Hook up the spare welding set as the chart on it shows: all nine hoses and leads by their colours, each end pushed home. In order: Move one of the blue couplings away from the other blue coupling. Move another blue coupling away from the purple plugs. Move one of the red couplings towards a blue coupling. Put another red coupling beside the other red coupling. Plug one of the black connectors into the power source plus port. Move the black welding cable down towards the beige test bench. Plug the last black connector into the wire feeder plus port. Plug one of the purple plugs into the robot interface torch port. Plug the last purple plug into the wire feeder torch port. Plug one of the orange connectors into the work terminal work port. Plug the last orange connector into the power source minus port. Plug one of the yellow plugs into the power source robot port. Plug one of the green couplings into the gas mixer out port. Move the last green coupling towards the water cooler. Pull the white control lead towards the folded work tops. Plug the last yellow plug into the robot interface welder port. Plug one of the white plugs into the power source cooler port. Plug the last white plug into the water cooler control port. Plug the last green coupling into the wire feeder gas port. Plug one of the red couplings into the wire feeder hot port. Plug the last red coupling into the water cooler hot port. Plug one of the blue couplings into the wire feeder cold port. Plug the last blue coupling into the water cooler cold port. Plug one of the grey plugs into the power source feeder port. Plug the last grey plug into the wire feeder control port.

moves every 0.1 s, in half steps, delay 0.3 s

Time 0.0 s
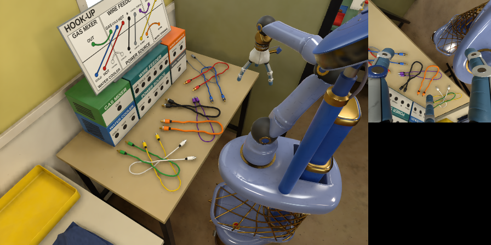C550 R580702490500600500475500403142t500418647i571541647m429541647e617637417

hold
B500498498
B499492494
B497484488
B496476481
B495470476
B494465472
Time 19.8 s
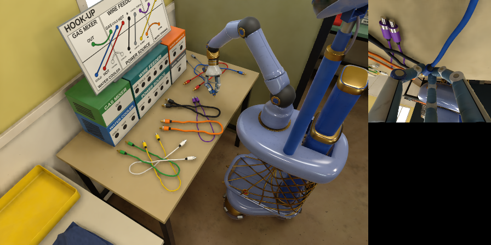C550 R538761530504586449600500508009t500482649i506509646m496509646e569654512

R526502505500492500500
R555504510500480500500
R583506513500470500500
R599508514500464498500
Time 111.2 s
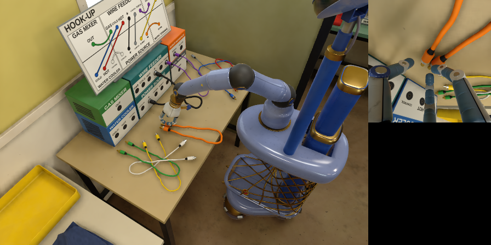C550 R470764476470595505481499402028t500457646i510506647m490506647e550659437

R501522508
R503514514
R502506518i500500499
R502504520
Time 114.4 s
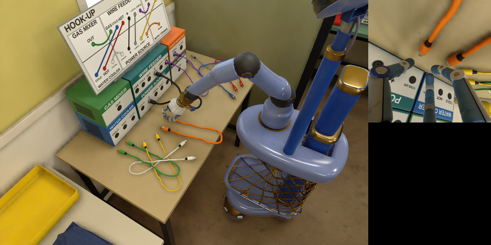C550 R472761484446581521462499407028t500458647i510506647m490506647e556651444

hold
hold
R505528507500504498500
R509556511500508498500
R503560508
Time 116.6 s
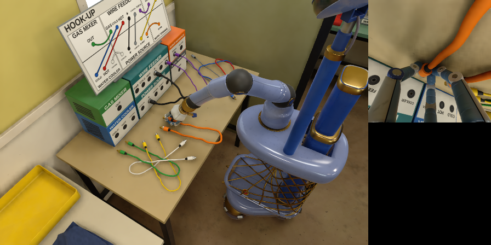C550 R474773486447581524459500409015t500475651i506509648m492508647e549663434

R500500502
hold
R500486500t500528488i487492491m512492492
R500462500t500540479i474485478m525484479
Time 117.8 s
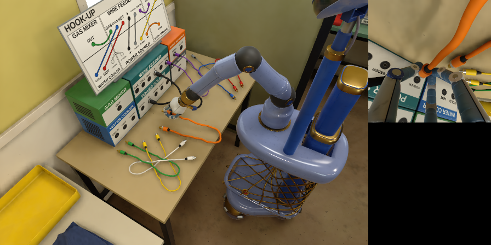C550 R474760486446581524459500409013t500476650i505509646m495509646e557648450

hold
Re499504488
hold
Re497510470
Re497520449
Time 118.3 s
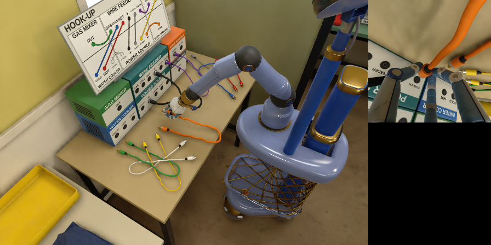C550 R473760486447581524458500409013t500476650i505509646m495509646e557648450

R502500500e496528437
Re495536431
Re494546425
R500500500e496554425
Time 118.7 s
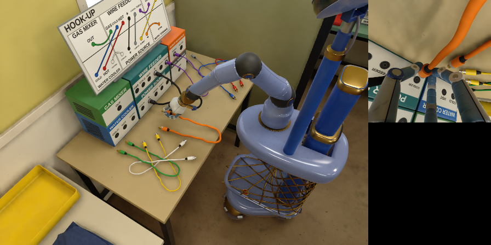C550 R473760486447581524459500409013t500476650i505509646m495509646e557651443

Re495564427
Re493572429
R500500500e493580431
Re494588437
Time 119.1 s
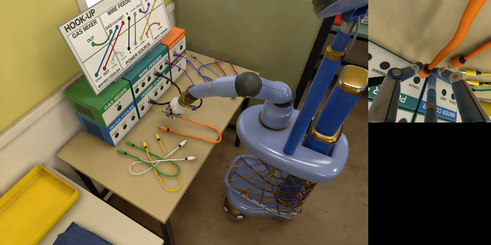C550 R474760486447581524459500409013t500476650i505509646m495509646e556660427

R502496498500502500500e499582448
R511474491500510500500e518538460
R522448482500518500500e542494466
R535424473500528500500e560478464
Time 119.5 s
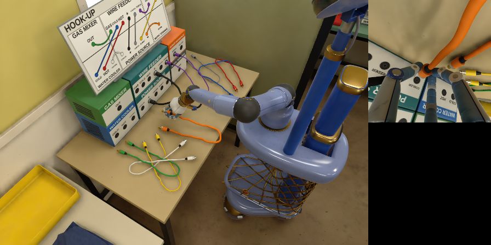C550 R474760486447581524459500409013t500476650i505509646m495509646e554677412

R547408473500534500500e571484457
R566408489500538500500
R581420510500540500500
R591436532500536498500
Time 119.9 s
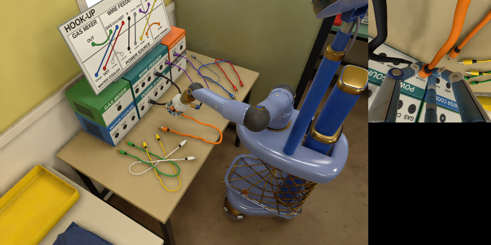C550 R479747482451581532445499417013t500476650i505509646m495509646e563680404

R598452548502532498500
R600464561500530498500
R597472570500528498500
R592482582500520496500
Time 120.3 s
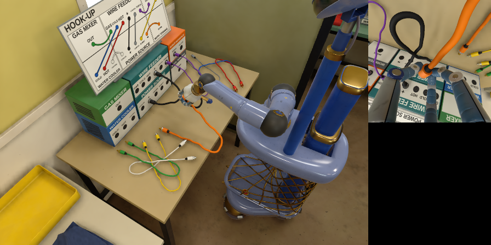C550 R498730485460581544425499434013t500477650i505509646m495509646e576679397

R583490593500512496500
R572502604500506498500
R565510611
R561516613500498498500
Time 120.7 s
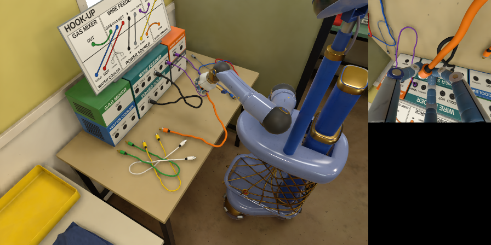C550 R519725501468581550415499448013t500477650i505509646m495509646e578675397

R556518614500494498500
R552520616500494500500
R547524613498492504500e509406664
R528528601491490507500e528416674
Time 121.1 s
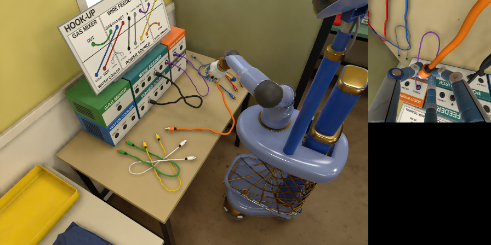C550 R532728524469581549415499448013t500477650i505509646m495509646e571659413

R509530587487488511500e529444666
R496530578484486514500e490486640
R482532573482484516500e437528618
R473538570478482518500e423550621
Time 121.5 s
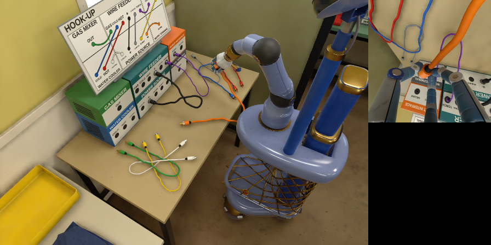C550 R539734547462582542419492442013t500477650i505509646m495509646e572639448

R464546573473480523500e435566640
R458554580469476529500e451586662
R451562583466474533500e472604672
R445564581466474535500e495616666
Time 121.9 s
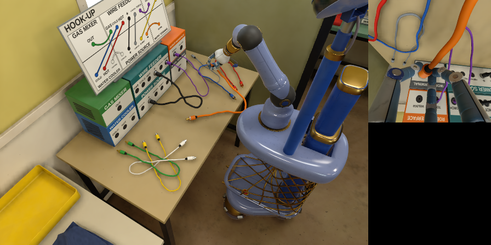C550 R534742562448582524428473436013t500477650i505509646m495509646e562643475

R439556560471478531500
R431542523482486522500
R425528490491494513500
R421516472
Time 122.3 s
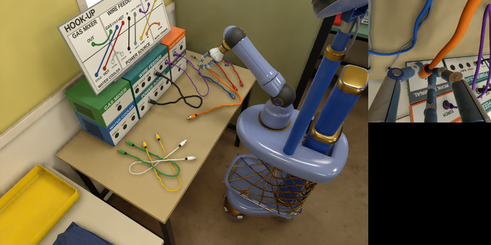C550 R522755578429570493450443435013t500477650i505509646m495509646e555665510

R428510474
R441506492
R459502506
R481498506
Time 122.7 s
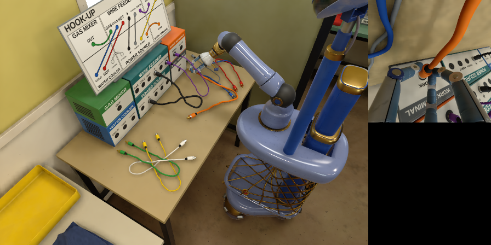C550 R508760576425564485458435437013t500477650i505509646m495509646e552675517

R496498502
hold
hold
R493498505498500498500
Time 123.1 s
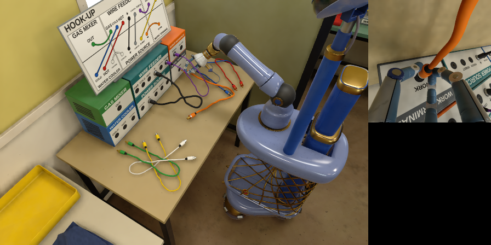C550 R499761576424564485458435437013t500477650i505509646m495509645e550677516

R487496509497500494500
R487496509
R489496507
R489498507
R489500507
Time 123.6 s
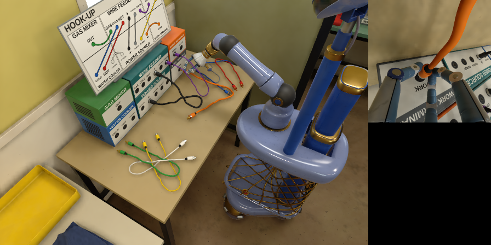C550 R497761577426565485456436437013t500477650i505509646m495509645e550678516

R491500505
hold
hold
R491498505
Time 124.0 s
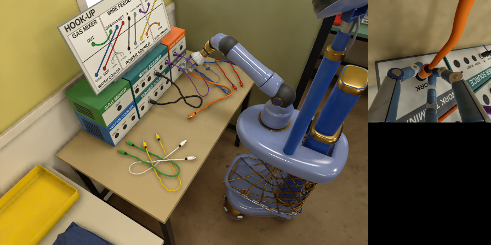C550 R495761578426566484456436437013t500477650i505509646m495509645e549680517

R485498510498502500500
R483496512496498496500
R487494511495494491500
R485494512495492491500
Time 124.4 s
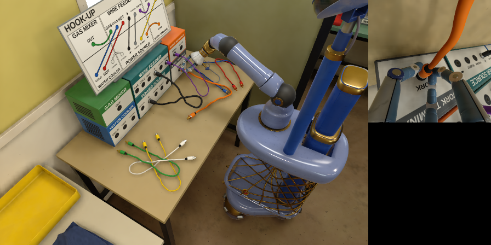C550 R494761579426566484456436438013t500477650i505509646m495509645e549680517

R483494512493494491500
R481492512495500493500
R481494510500504498500
R483496510507500509500
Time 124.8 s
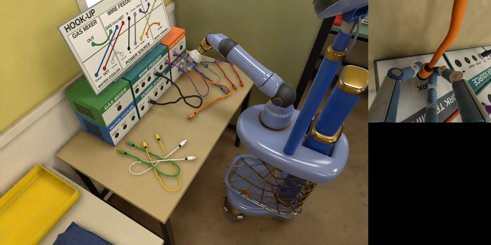C550 R493760580432570478454436439013t500477650i507508647m498509645e550684520

R485500509510496517500
R485500507510502517500
R484500502509510513500
R488498501507508509500
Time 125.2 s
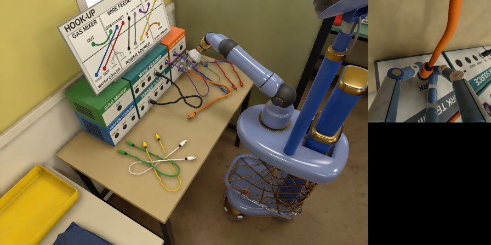C550 R493760580433571478452436440013t500476650i509508647m500509644e550686521

R492498499
R494498497
R496498498502500502500
R492498499
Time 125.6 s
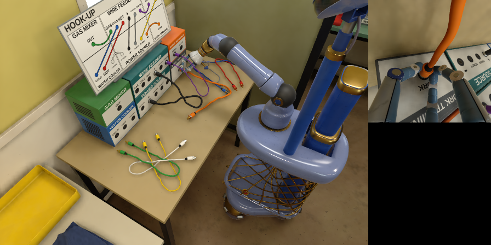C550 R493761580427566485454435439014t500477649i509508647m499510644e550682519

R488496503
hold
hold
R489498507500500500500
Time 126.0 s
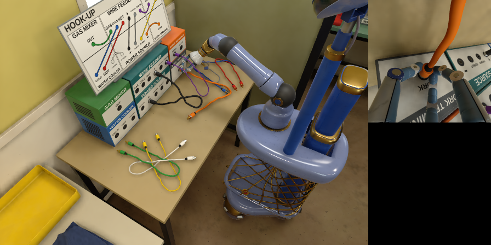C550 R493761580427566485454436439013t500477649i509508647m499510644e549681518

R489498511
R485500510504504504500
R483500510505510507500
R479500510504510502500
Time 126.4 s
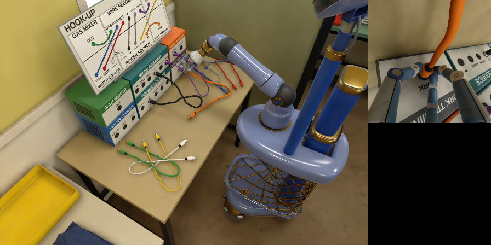C550 R493761580427567485453436439014t500477649i509509647m499510644e549682518

R477498512500506500500i462475462m526474468
R480498514502494502500
R489500513503484506500
R488498515500486500500
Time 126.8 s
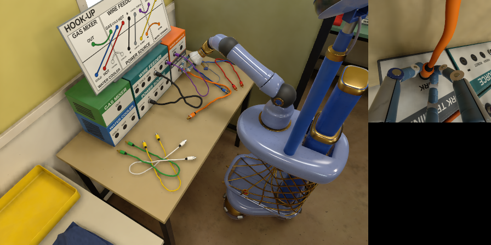C550 R493761580426567489451436441014t500478649i510509647m501510644e549681517

R486496515497492494500
R491496509496498496500
R497496506
R502496504
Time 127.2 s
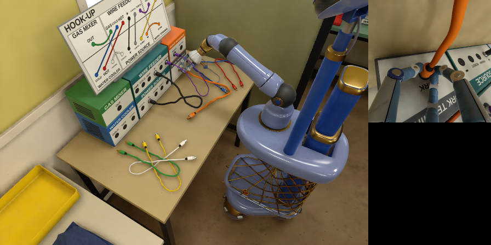C550 R492761581429568482454436439014t500478649i510510647m500511644e550684520

R502496504504498502500
R497496506
R495496508
R493496507
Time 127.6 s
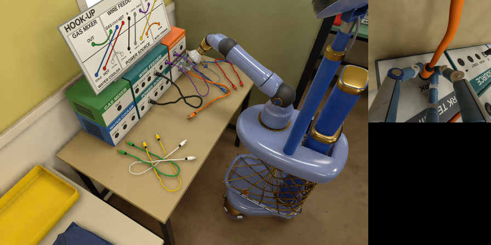C550 R492761581430569481453436440014t500478649i509510647m500511644e550684520

R495496508
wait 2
R495496508t500507495i494492496m498500500
Rt500487497i501496499m489507502
Rt500490496
Rt500489496m493504502
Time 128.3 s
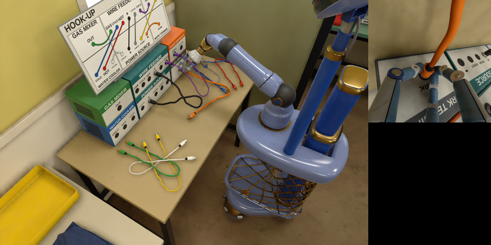C550 R492761581430569481453436439014t500478649i509510647m500511644e550684520

Rt500479500i498495499m495502503
Rt500483502i499495499m495500504
Rt500489503m496499504
Ri499496499m495497504
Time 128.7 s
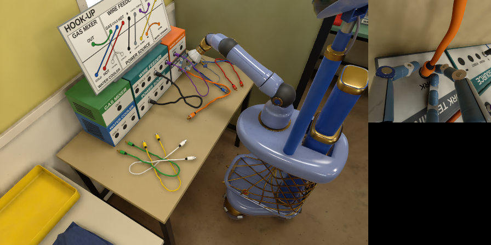C550 R492760582430569481454436439027t500468645i514510648m496514644e550684520

Rt500501501i500496499
Rm495496501
Rm495497499
Ri500496499m495498498
R502500502m494501499
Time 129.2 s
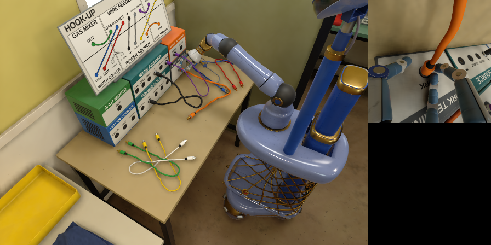C550 R491760582429568481454436439036t500452647i515510649m496513647e550684520

R514490501m493503499
R532476501i501496499m493506502e505480494
R559472512m496507503e514480503
R578474526m502500502
R591466530t500502500m502494501
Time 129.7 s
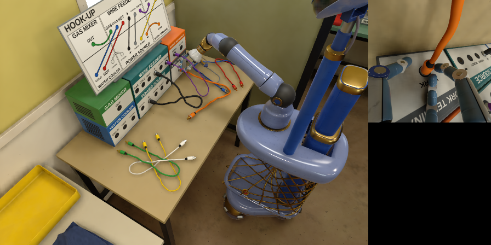C550 R493759582429568482454436439037t500453648i516509649m492512644e550683520

R593452518t500503499m501491500
R564432483t500503499m499493500
R528416445t500502499m499495500
R510412419502490498500t500501500
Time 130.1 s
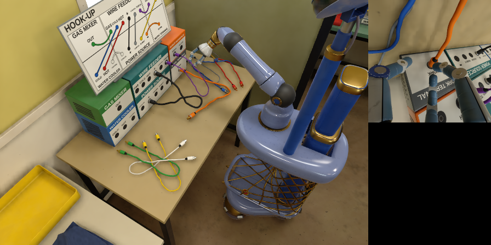C550 R508753586430569482454436439038t500453648i516506648m491514647e555678522

R507426408507480495500t500501500
R506462404515464493500
R504500400523448492500e492468441
R504530404529436495500e485482450
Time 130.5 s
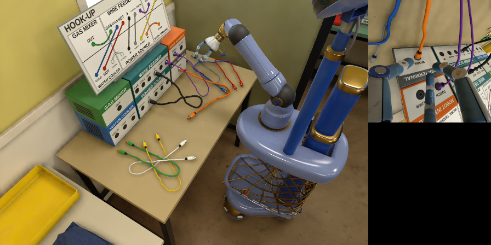C550 R517736577430569481455437437032t500456647i516506648m490507647e559663513

R504544408532432499500e486488458
R505552410532432503500
R505552410532432505500
R507552412531434509500
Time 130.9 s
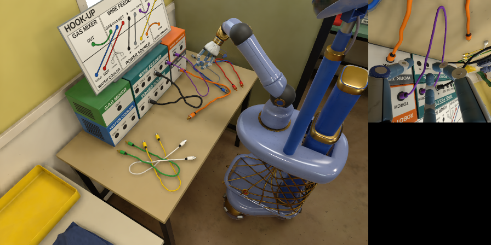C550 R519736553443576470483453413032t500456647i516506648m490506647e558654499

R507550412529434515500
R507550412526434519500
R505550414524436521500
R498542419518448518500e494498477
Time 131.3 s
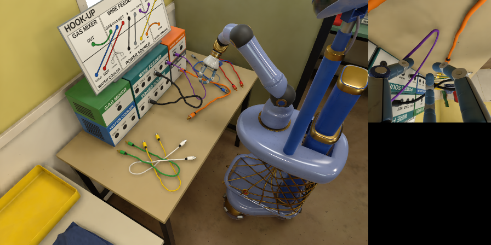C550 R521748534454581463532476408032t500456647i516506648m490506647e557651491

R489530429511464513500e493498475
R479518435505482507500e495496473
R468510438502494502500
R464506440
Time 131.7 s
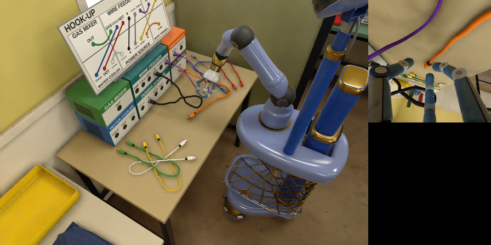C550 R521757517459581459567496426032t500456647i516506648m490506647e557649486

R466506442
R469504447
R473504453
R483502472
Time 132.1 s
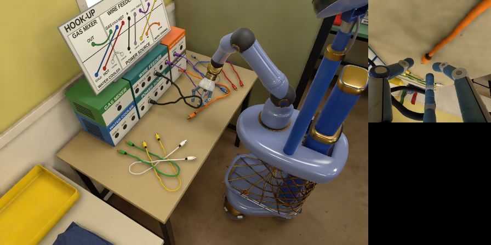C550 R514760502460581457573500431032t500457647i516506648m490506647e556648479

hold
hold
hold
hold
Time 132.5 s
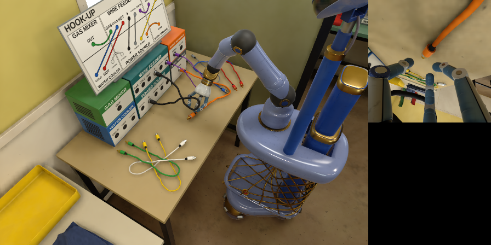C550 R509761494460581457573499431032t500457647i516506648m490506647e557647475

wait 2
R500528498500504500500
R500554496500508502500
R500558498e463536508
R502548498500504500500
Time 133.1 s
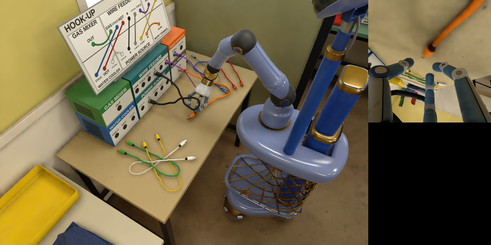C550 R509761494460581457573500431032t500457647i516506648m490506647e557647475

R500528498
hold
Ri503499501
Ri503498500
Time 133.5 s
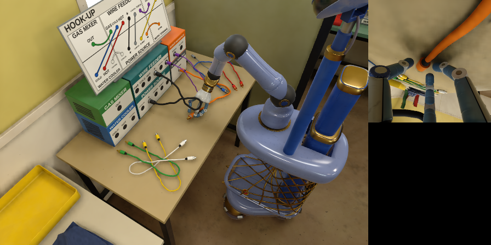C550 R509773493458581459570500429032t500457647i516506648m490506647e549654477

Rt500511500i500501501m505497499
Rt500513504i500502501
Rt500516502i493498500
Rt500517500i490498499
Rt500521497i490498499
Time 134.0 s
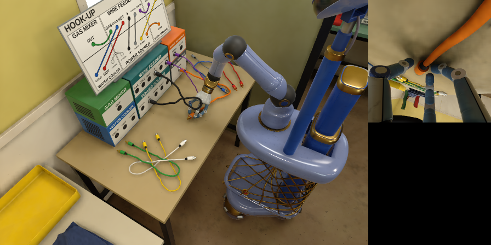C550 R509773493458581459570500428028t500457647i512504645m490506647e549654477

Rt500522496i490496498m502496498
Rt500524493i489490495m504492495
Ri490484492m507487493
Rt500522492i493479490m510483490
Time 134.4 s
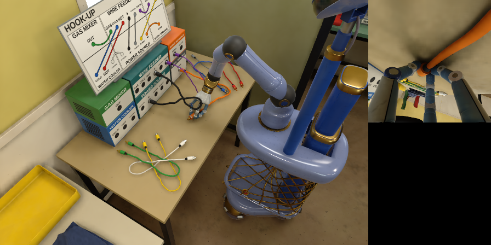C550 R509774493458581459570500428015t500472650i507508648m493507647e549654477

Ri496480492m512480488
hold
hold
hold
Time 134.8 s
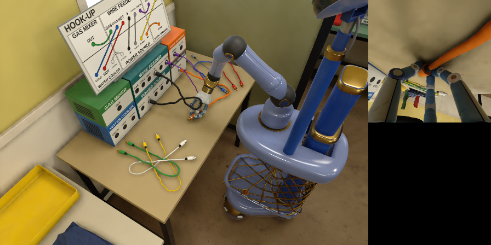C550 R509774493458581459570500428015t500475651i504509648m491507647e549654477

R511492511t500522492i492492495m507495496
R522484522t500534483i478483482m521487484
R533486532t500545473i466476466m532480470
R538490538t500546470i464473460m535476464
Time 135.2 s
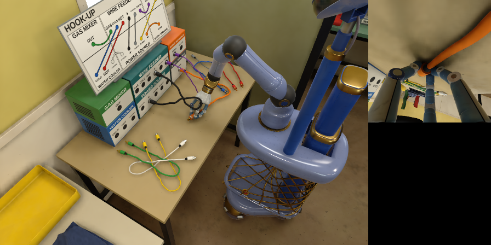C550 R509773493458581459570500428014t500473652i505507648m492506647e549654477

R534480536t500545471
R527464527t500544472
R516450516
R504448504
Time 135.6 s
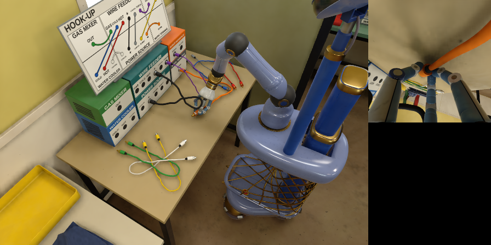C550 R516771500458581459570500428014t500477650i503510647m493509647e551653481

R500466500
R500488500
hold
hold
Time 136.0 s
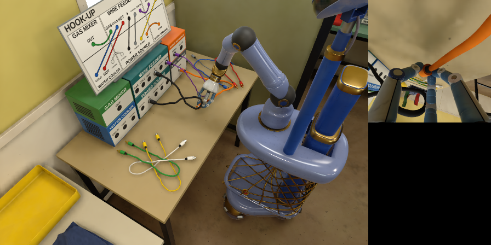C550 R519761503458581459570500428014t500477650i503510647m493509647e559646480

R526500485e509492491
R549500473502504500500e523480488
R544498482504522504500e537472488
R521496506506542505500
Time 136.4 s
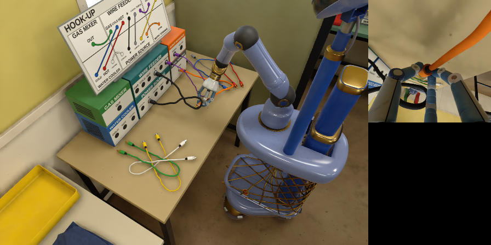C550 R519760503458581459570500428014t500477650i503510647m493509647e560646480

R478496536510556505500
R441496562512566505500
R424498575514570503500
R420496576514572503500
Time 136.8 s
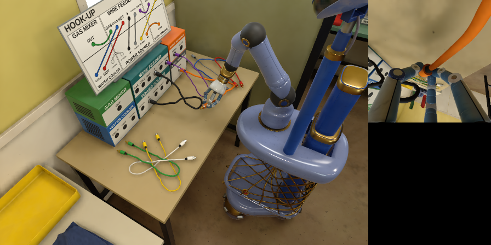C550 R527760501450580469557503418014t500477650i503510647m493509647e567641477

R418494576516572502500e464518456
R416496576516570500500e451528451
R414496574516568500500e446538456
R416500570514560499500e445546472
